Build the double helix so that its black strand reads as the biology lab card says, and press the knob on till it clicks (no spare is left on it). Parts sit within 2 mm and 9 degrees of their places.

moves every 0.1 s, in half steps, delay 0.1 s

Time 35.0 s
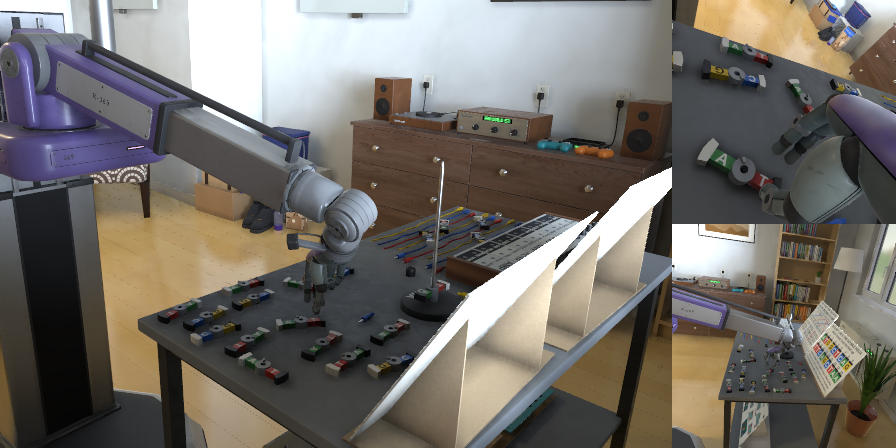C518 R492617497491600498478500597029t515526622i524570622m506570623r491531578l481532570e485560484

hold
R498498500
hold
R496510496t500503500m500497500
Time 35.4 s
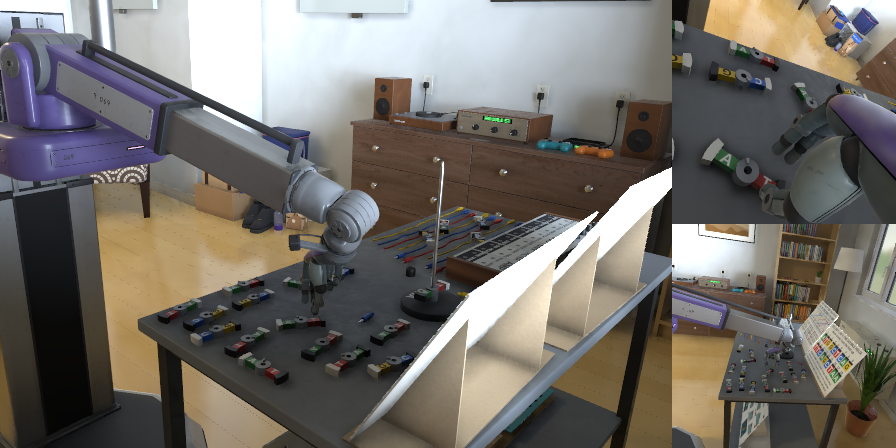C518 R491617497490599497475500597029t515526622i524570622m506570623r491531578l481532570e486560484

R496532492t500505500i500499500m500496500
R496542492m500496500
R498532494t499504500m500496500
R498516498t499504500i500499500m500496500
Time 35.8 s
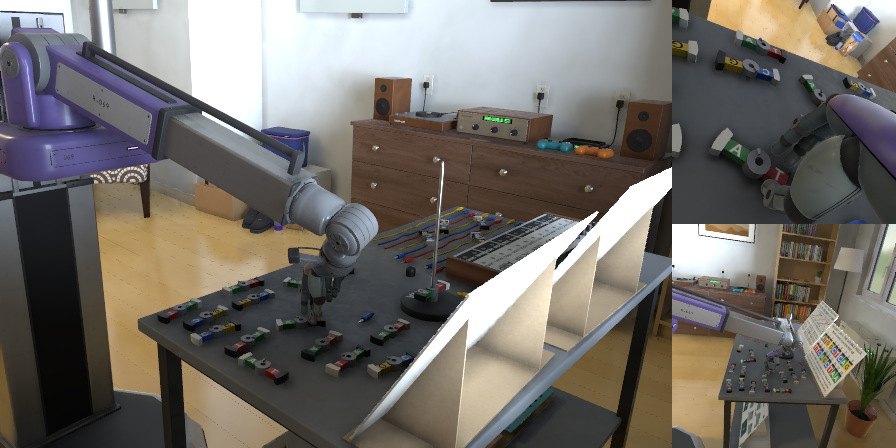C518 R491623495490599498475500597022t516530622i524569622m506566623r491531578l481532570e486565483

Rt500504500m500496500
Rt500504500m500496500
R498498500t500504500i500499500m500496500
Rm500496500
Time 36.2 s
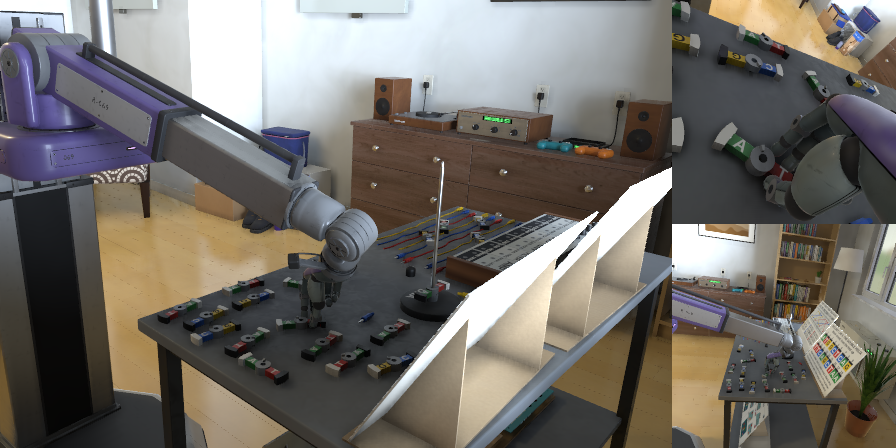C518 R491625495490599497475500597014t515535622i524568622m506561623r491531578l481532570e486567483

Rt500498500i500499501m500501500
Ri500499501
Ri500497501
Ri500494499
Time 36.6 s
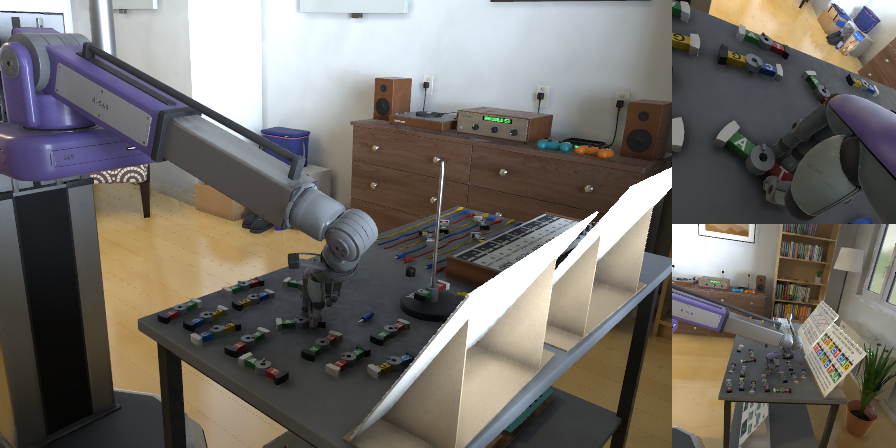C518 R491625495490599497475500597015t515534622i524567623m506561623r491531578l481532570e486567483

Ri500493499
hold
hold
R498492500t500502499i500501500m500499500
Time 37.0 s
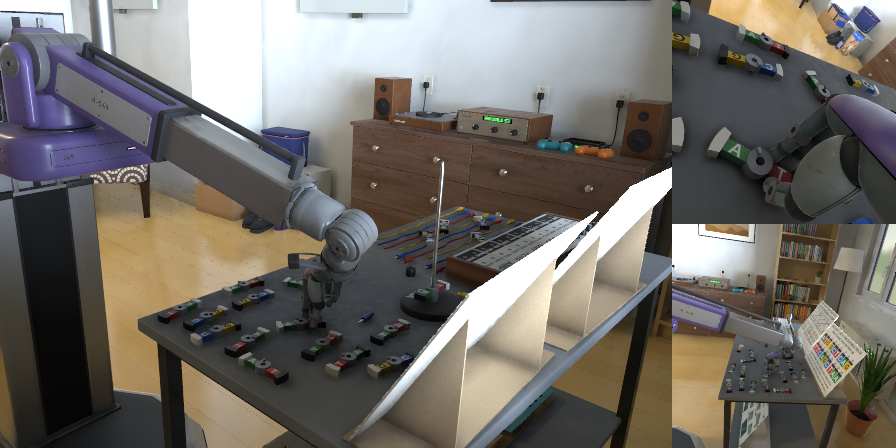C518 R491625495490599497475500597013t515533622i524560622m506562623r491531578l481532570e486567483

R498484500t501509497i499498499m500496498r500500498l501500499
R498470500t502515494i499494498m500493497r501499496l502499496
R500456500500504500500t502517494i498491498m500492497
R512448504500522500500r500499496l502499496
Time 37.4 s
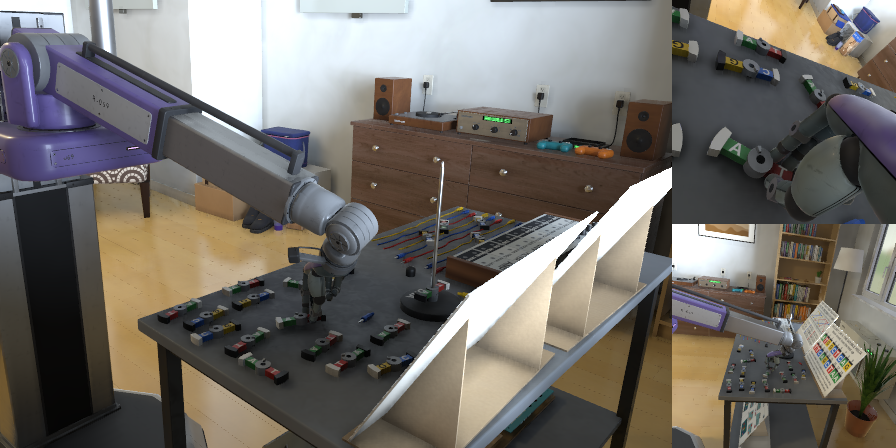C518 R491621495490599497475500597009t515536621i524560622m506560622r492531576l482532568e486565483

R526444508500542500500m499492497r500499496l501499496
R540438512500560500500t501514494r500499496l501499496
R550428514500568500500r500499496l501500496
R554420516500572500500r500499496l501500496
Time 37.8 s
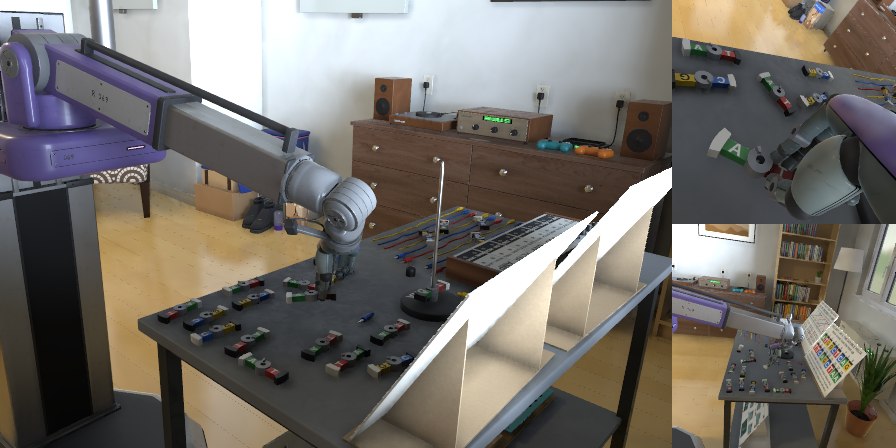C518 R497610497489599500505500600008t515536621i523559622m506560622r492530571l483530562e484556482

R558414516500572498500r500499496
R558410514502570498500r500499496l500500497
R560404514502568498500r500500496
R560400514500566498500
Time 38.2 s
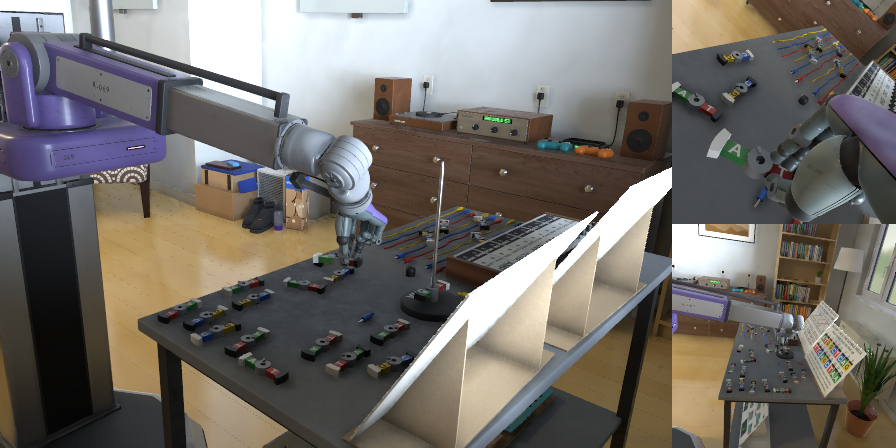C518 R508593500490599505550500587008t515536621i523559622m506560622r492528567l483531558e482542484

R560396514500562498500
R560392512500560498500r500500497
R560390512500560498500
R562390514500560498500
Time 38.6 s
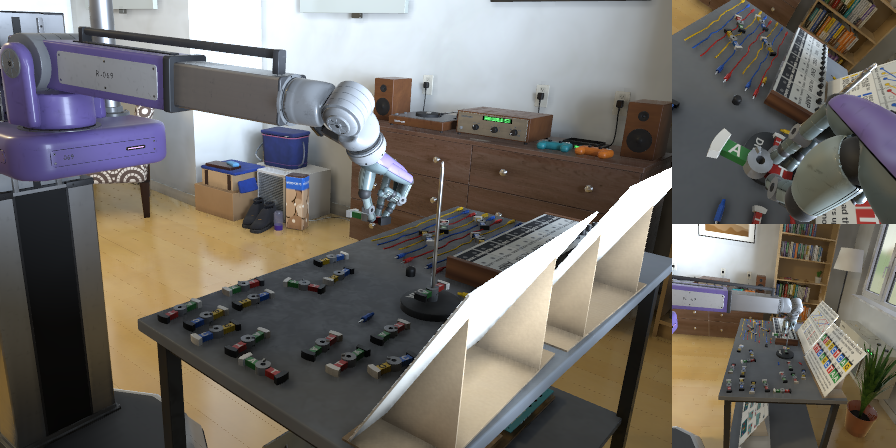C518 R521573503493599509581501559008t515536621i523559622m506560622r492529565l483531557e482525490

R566390514500560496500
R572396518498558498500
R576408522498558498500
R578428526500554498500
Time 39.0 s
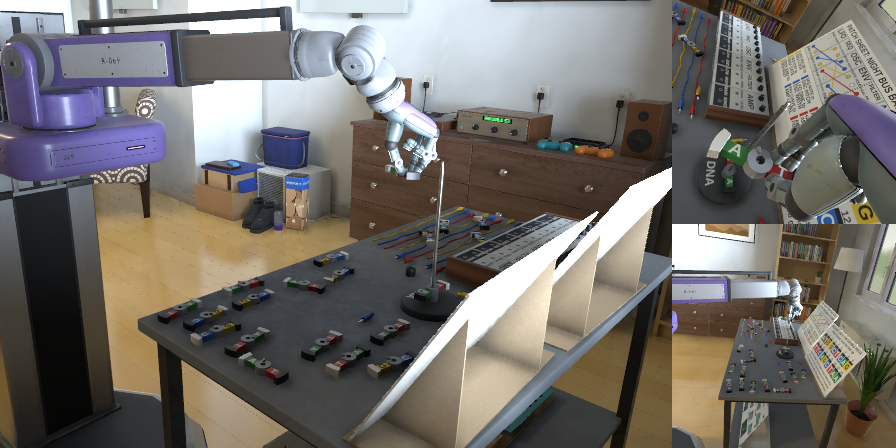C518 R534553506497599510597501524008t515536621i523559622m506560622r492528564l483531557e485508500

R572450528500548498500
R556470524498538498500
R540484518498526498500
R520494510498514498500
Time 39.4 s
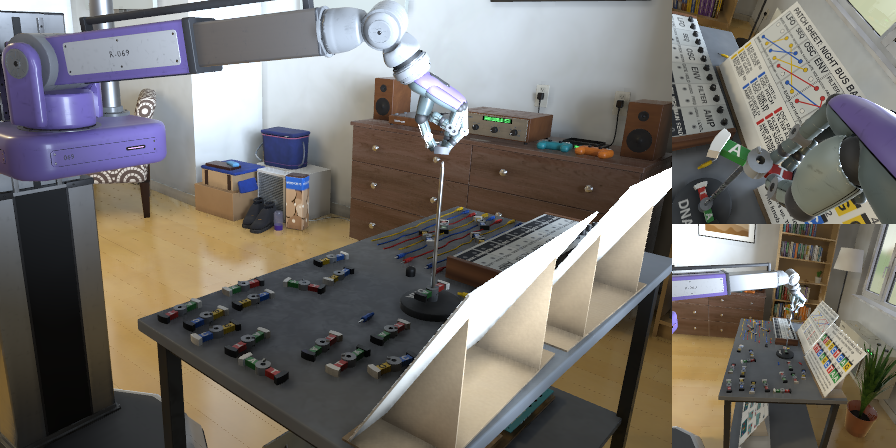C518 R547545511500599511600500494008t515536621i523559622m506560622r492528564l483531557e495498511

hold
hold
hold
hold
hold
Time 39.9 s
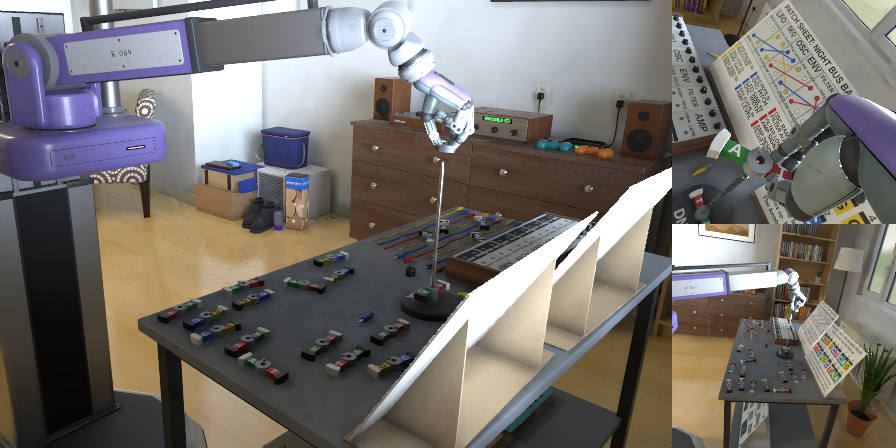C518 R549545512501599510599500490008t515536621i523559622m506560622r492528564l483531557e497498514

R496500498504502496500t501514495i500494498m499492496
R496504496510506492500
R496506494512508490500
R496508494512508490500
R496516498
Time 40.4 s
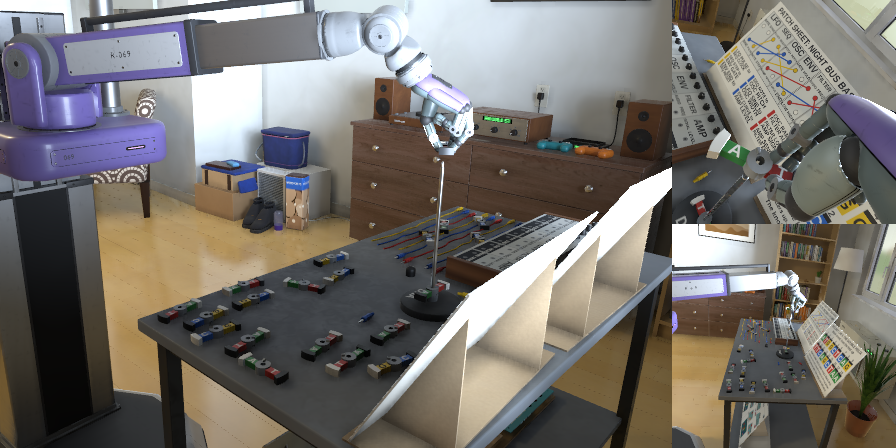C518 R549546512505599515599497487008t515536621i523559622m506559622r492528564l483531557e495500512

R496524498
R496528500
R496526500
R496518500
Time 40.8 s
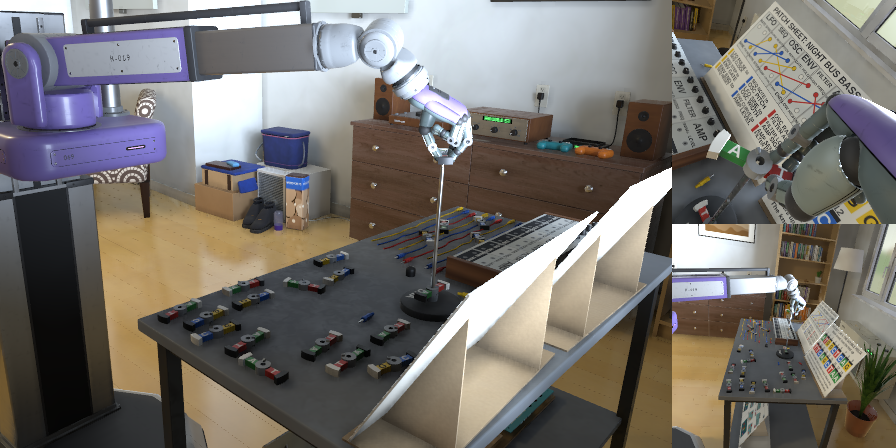C518 R549550512508598518599494485008t515535621i523559622m506559622r492528564l483531557e493505512

R498510500
R498504500
R498502500
hold
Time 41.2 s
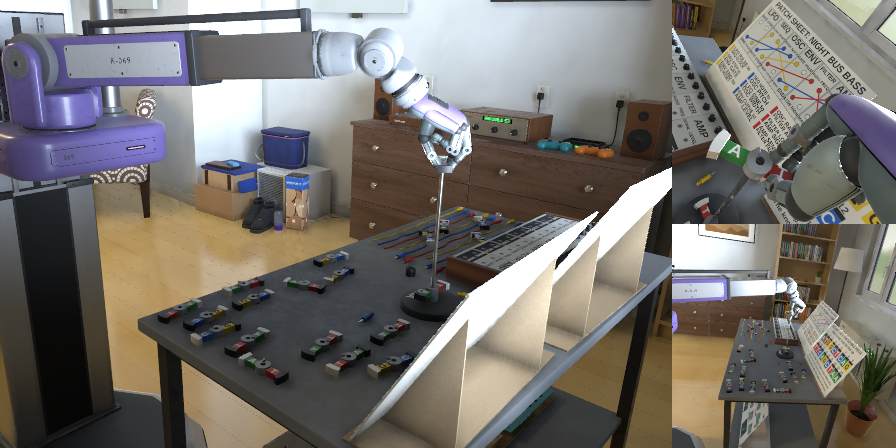C518 R549553512508598518599494485008t515535621i523559622m506559622r492528564l483531557e493508512

R496500500
R496502500
R496504500
hold
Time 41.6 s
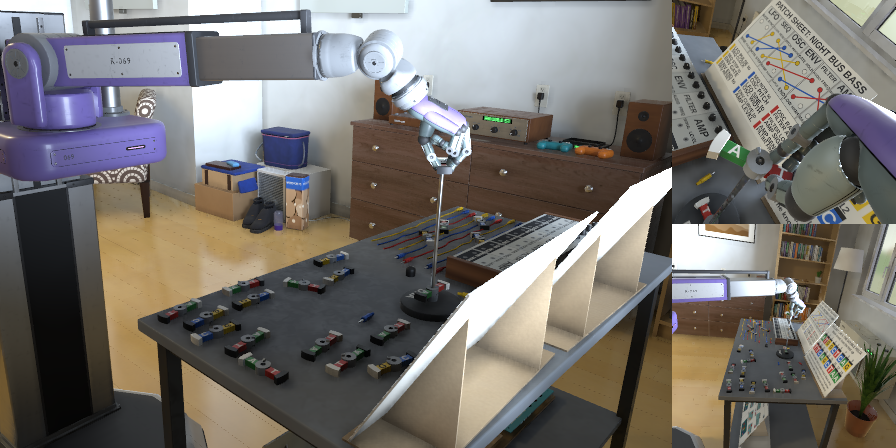C518 R549554512508598518599494485008t515535621i523559622m506559622r492528564l483531557e493508512

R498498500
hold
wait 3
R496496500t500515494m500493497
hold
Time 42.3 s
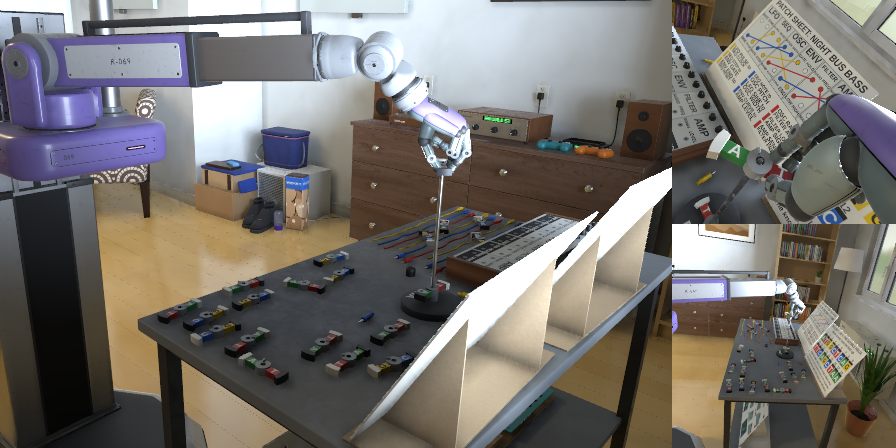C518 R549555512508598518599494485008t515535621i523559622m506559622r492528564l483531557e493509512

hold
hold
R496518500
R496544500
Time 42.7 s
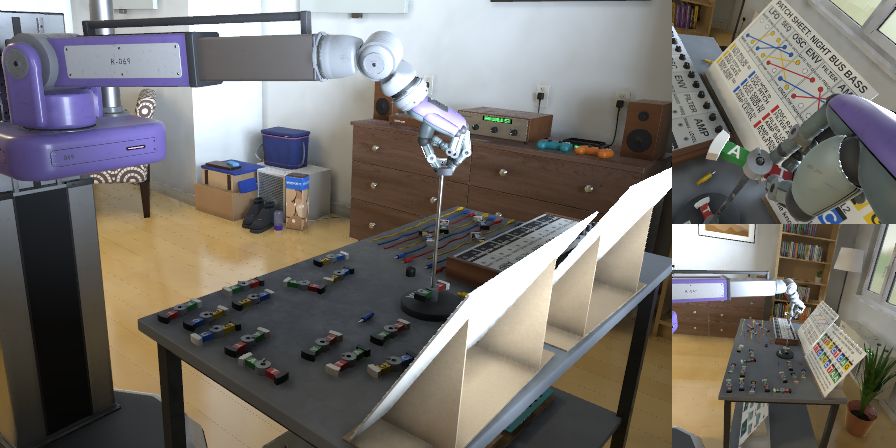C518 R549554512508598518599494485008t514536621i523558622m506560622r492528564l483531557e493509512

R496572500
R496588500
R496600500
R496606500
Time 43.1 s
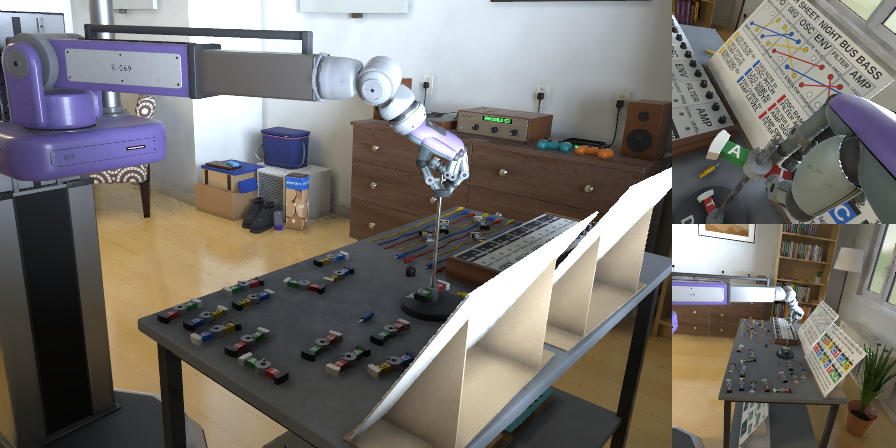C518 R549567512508598518599494485008t514536621i523559622m506560622r492528564l483531557e493519512

R496608500
R496610502
R496610502
R496608500
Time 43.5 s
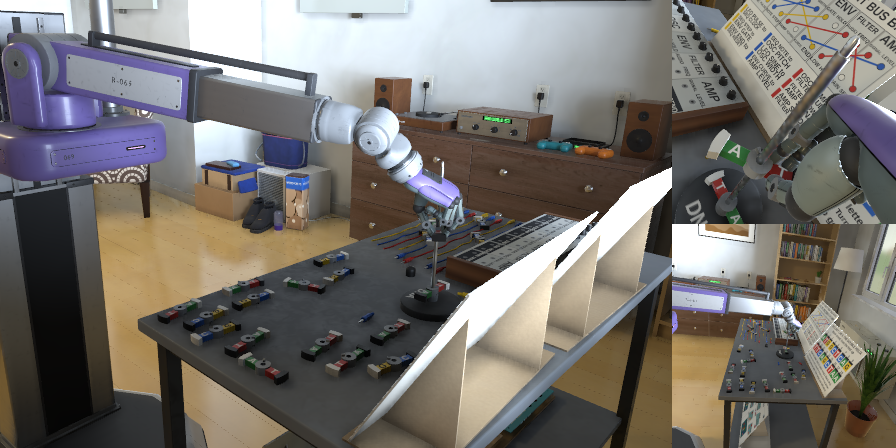C518 R549588512508598518599494485008t514536621i523559622m506560622r492528564l483531557e493538512

R498596500
R496580500
R496558502
R498536500
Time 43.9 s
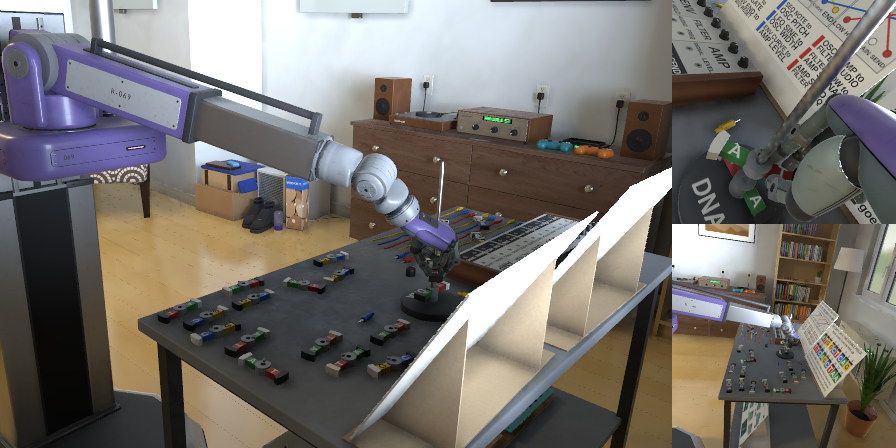C518 R549608512508598518599495485008t514536621i523559622m506560622r492528564l483531557e494554512

R498520500
R498510500500498500500
Rt501509497i500497499m500495498l501500500
hold
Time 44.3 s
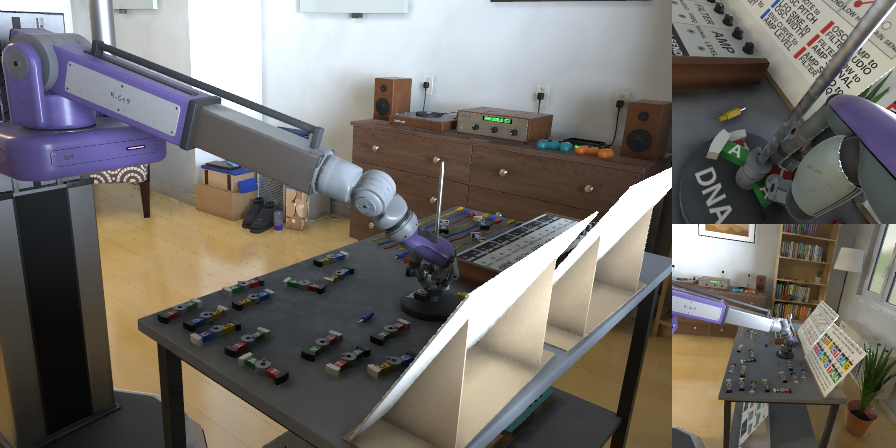C518 R549614512508598518599494485008t514536621i523559622m506560622r492528564l483531557e494560511

hold
R496498502500506500500t500505499i500498500m500497499r500500499
R496496502500510498500t499500500i500499500m499500500r500500501l500500501
Ri500501500r500500501
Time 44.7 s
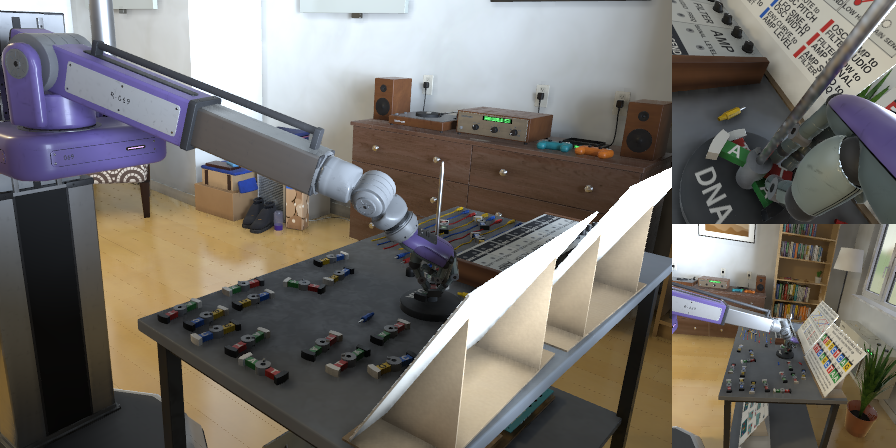C518 R549614512509598518598494483009t514535622i524559622m507560623r493528564l483531556e494560512

R496496502t500499499m500501499r499500500
Ri500501500r500500499
R496494500t500499500i500501500m500501500
R498488500t500495500i500505500m500505500r500501500
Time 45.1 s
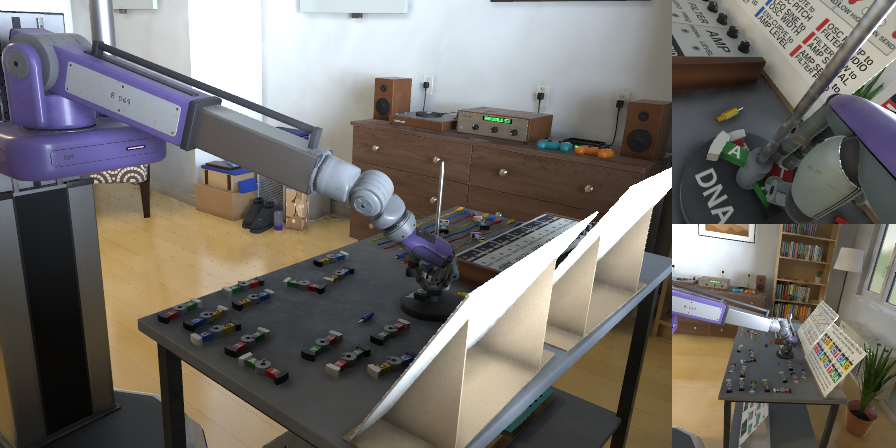C518 R549614512510598518598494481012t514534621i523561623m506562622r492528565l483530557e493560513

R498480496t501492500i500510500m500510500r499501506l500499505
R498472488t501493501i500510500l500501508
R490466482500504502500i500504500m500503501r499500503l500501506
R460464486498514502500r500501503l500502508
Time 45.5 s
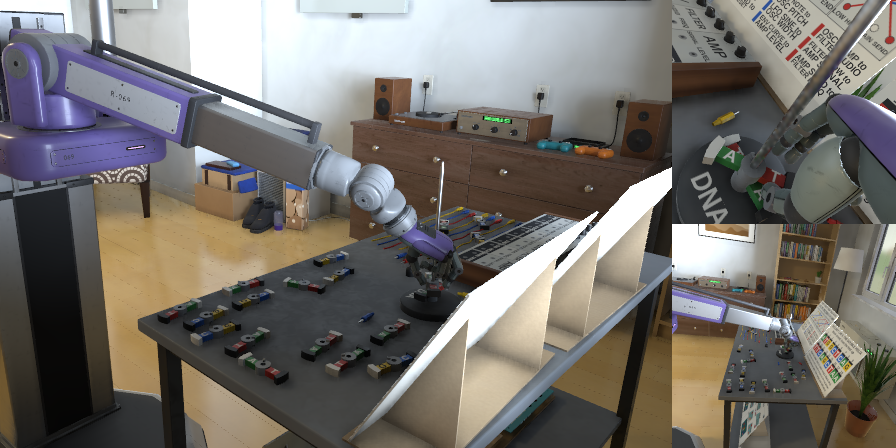C518 R549610511510598518598494481029t515526622i523571623m506571622r492529571l483530562e493557512

R428468498498528502500m500498500r500501503
R400476528498536502500m500499500r500501503l500501506
R392486556498538504500r500501503l500501502
R396498584496536506500r500501503l500501502
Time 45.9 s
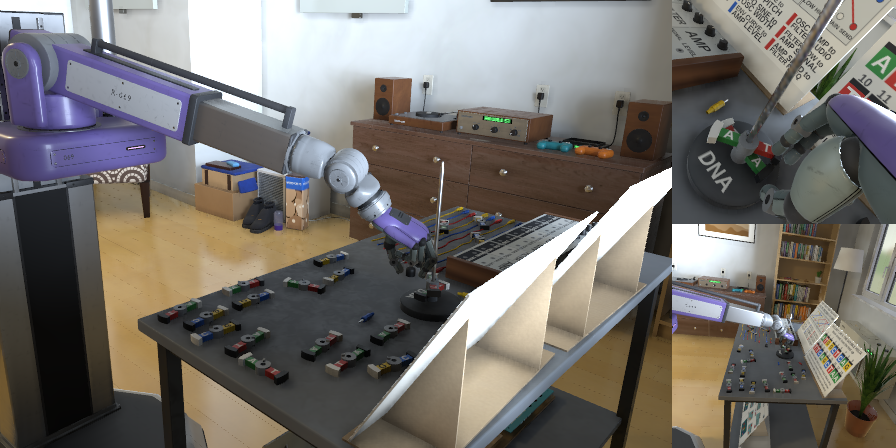C518 R535605512511598515593495463029t515526622i523570623m506570623r492531576l482532569e482551517

R406508602496532506500l500501502
R418514612498528504500
R425520616498524504500
R431524620500522506500
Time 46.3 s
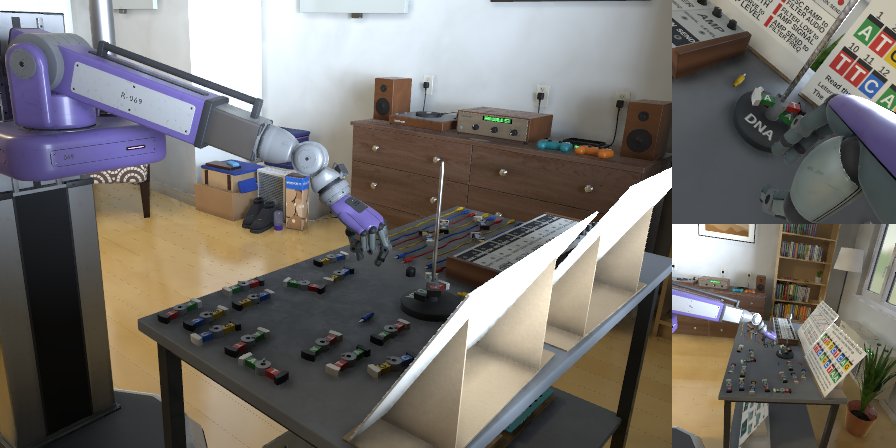C518 R517607531511599511583497444029t515526622i523570623m506570623r492532578l482532570e464551540

R435526622500520506500
R437528624500522506500
R439530620500522504500
R446528610500520504500
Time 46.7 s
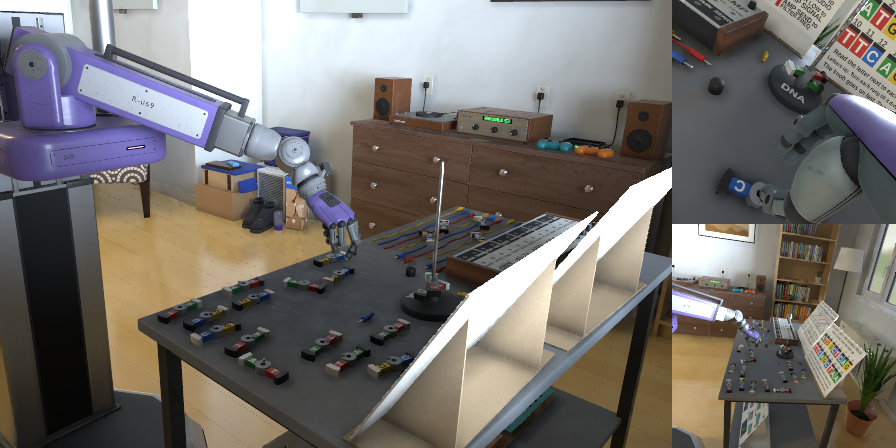C518 R505612555510599508574498433029t515526622i523570623m506570623r492532578l482532570e454554563

R454524596500516504500
R464518572500512504500
R474512548500510504500
R486506524
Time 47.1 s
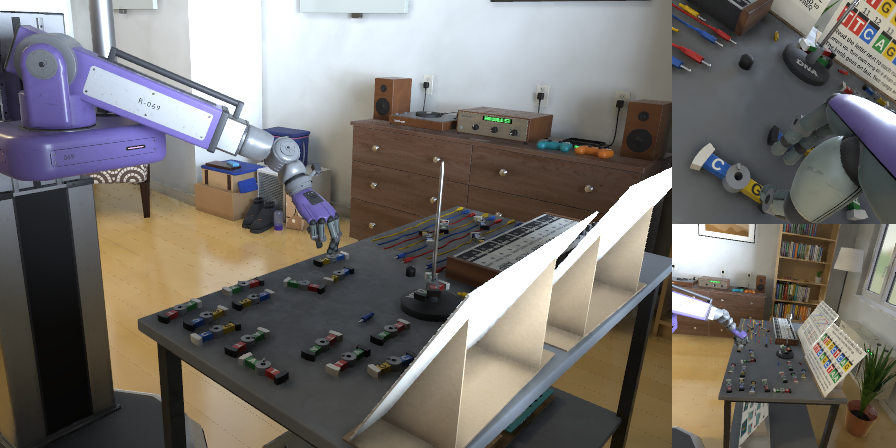C518 R496616571509599506566499425029t515526622i523570623m506570623r492532578l482532570e448557580

R494502510502502502500
R498500502
hold
hold
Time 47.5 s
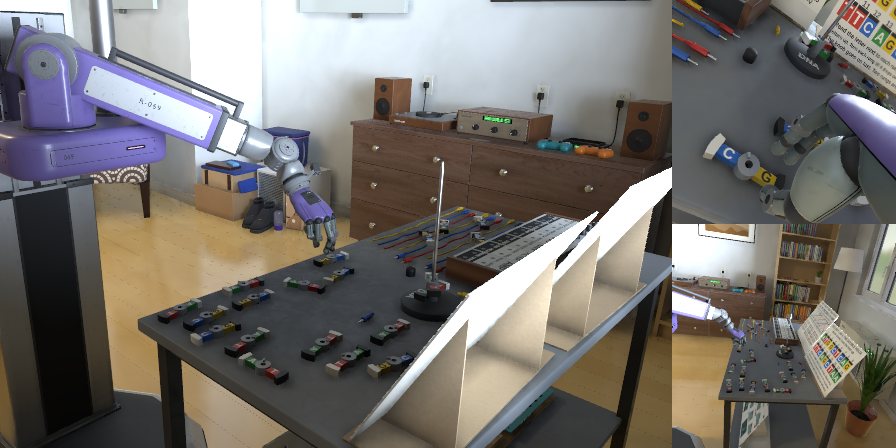C518 R495617573508599507565500424029t515526622i523570623m506570623r492532578l482532570e448557583

hold
hold
R500500498
hold
R500500498
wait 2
R502522502500502500500t500504500i500498500m500496500
